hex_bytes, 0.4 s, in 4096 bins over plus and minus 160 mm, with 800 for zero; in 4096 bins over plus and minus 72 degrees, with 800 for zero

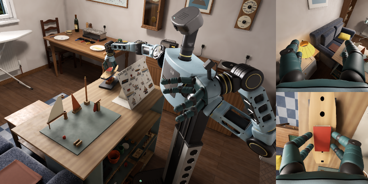R -186 768 1560, 0 99 10, 94 3 -33, 48, tips 18 -32 131, 19 32 131, -19 32 131, -19 -32 131. L 125 306 457, -93 33 -14, -16 -2 99, 112, tips 19 66 131, 19 -66 131, -19 -66 131, -19 66 131. Base. Camera 924, 5 54 84, 100 -8 0

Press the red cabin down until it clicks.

8087FB7C28257AD805B368008338018007CA7FE8007C57FE80083B7FE800800800800800800000800800800800800800800800800800800800800800800
